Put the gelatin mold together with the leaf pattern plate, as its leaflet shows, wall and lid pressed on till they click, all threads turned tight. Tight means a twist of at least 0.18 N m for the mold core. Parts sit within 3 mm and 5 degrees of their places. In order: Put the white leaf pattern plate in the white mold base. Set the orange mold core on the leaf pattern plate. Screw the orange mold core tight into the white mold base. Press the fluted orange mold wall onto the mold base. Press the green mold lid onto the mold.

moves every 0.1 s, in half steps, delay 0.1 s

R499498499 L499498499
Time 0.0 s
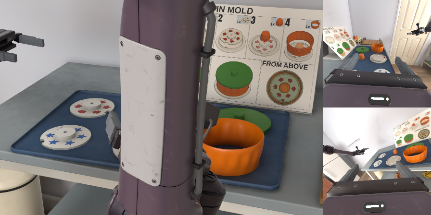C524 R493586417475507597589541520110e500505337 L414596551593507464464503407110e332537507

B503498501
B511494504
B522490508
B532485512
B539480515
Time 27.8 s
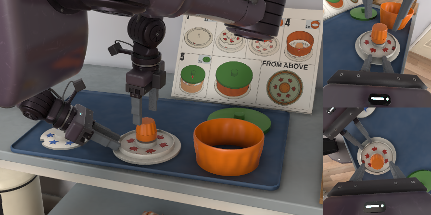C524 R488628517497600504541498591072e540551460 L471646515583554508510500400031e352565522

R500494500494460495500e490444530
R499498498499440498500e495432524
R500498497500456500500e498448514
R500498497500484500500e499474506
Re498486504
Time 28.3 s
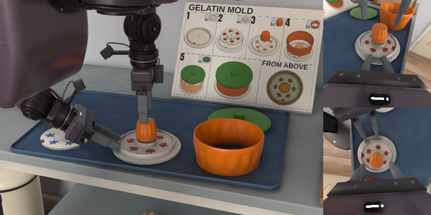C524 R488627517500600500508500600072e537535468 L471646515583554508510500400031e352565522

Re498482504
hold
Re496488505
hold
R502498499500498500500
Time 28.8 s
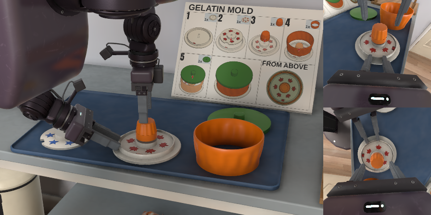C524 R488627517501600500507500600072e536531469 L471646515583554508510500400031e352565522

hold
hold
hold
hold
R500518497
R500538497
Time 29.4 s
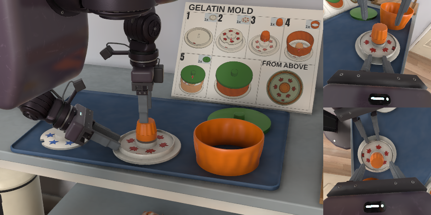C524 R488629517500600500506500600072e536532469 L471646515583555508510500400031e351565522

R500546497
R500544500
R502540499
R500532497
R500516497
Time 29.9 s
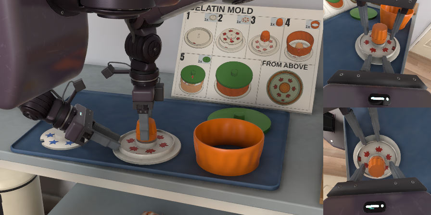C524 R488640517501600499506501600072e534537470 L471646515583555508510500400031e351565522

hold
hold
R500500497501500502460
R499500498501500502460
R499500498500500500460
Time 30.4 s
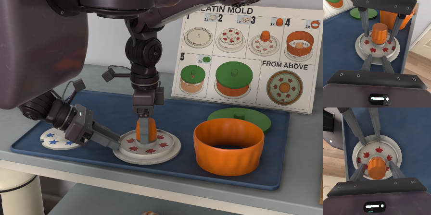C524 R488641517500600500506500600072e534538470 L471646515583555508510500400031e351565522

hold
R502498499500500500460
R502498499500500500460
R502498499500508500490
R502498499500546500490
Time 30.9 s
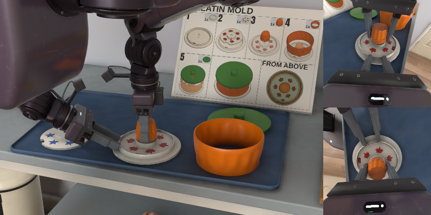C524 R488641517500600500509500600051e534538470 L471646515583555508510500400031e351565522

R502498499502584499490
R502498499502600499500
R502498499500604500500
R502498499500604500500
R500498497500604500500e499508496
